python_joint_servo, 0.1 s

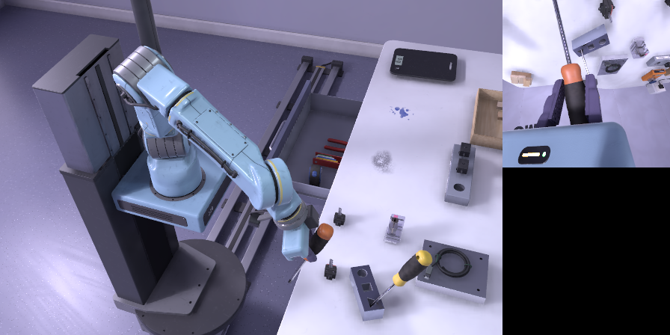R joints 64 29 42 94 -15 54 -57, 547 -265 402, 39 15 -91, -25 97 4, 30. Torso joints 498. Base. Camera 719 -892 1253, -30 65 -70, 93 36 -7
arm.servo_j([1.121, 0.509, 0.728, 1.646, -0.258, 0.942, -1.000])
arm.gripper.move(0.030)
torso.move(0.498)
base.move(0.000, 0.000, 0.000)

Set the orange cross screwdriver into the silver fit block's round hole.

arm.servo_j([1.131, 0.490, 0.802, 1.749, -0.149, 0.717, -0.982])
arm.gripper.move(0.000)
